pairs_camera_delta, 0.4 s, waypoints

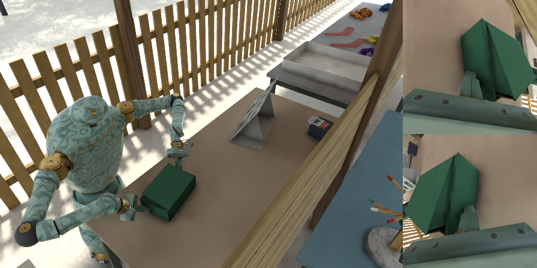R -251 351 1353, 69 29 67, -10 95 -31, 0. L -116 195 1533, 9 99 -14, -68 -4 -73, 0. Base. Camera 1178, -3 -76 -65

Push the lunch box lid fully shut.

R: position x=+4 y=-4 z=+5 rotation rx=+0.2 ry=-0.3 rz=-0.2 | L: position x=-1 y=+1 z=-1 rotation rx=-0.1 ry=+0.1 rz=+0.2 grip=+5 | base forward=+0 left=+0 turn_left=+0.0
